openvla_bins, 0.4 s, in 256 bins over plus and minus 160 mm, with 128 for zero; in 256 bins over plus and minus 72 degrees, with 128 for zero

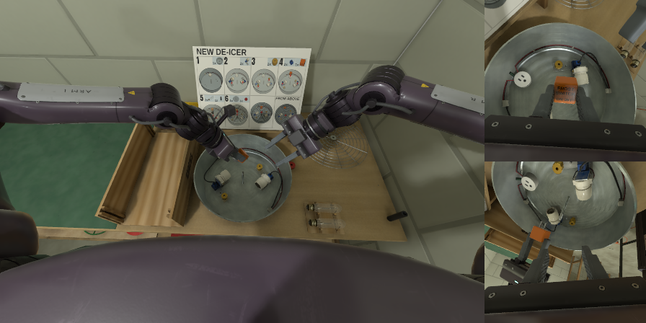R 97 -22 538, -65 48 59, 51 85 -14, 50. L -13 -24 603, 53 33 78, 48 64 -60, 33. Base. Camera 685, 0 -51 -86

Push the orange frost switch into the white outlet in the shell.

172 147 119 172 103 83 116 124 112 169 101 80 98 0 128 128 128
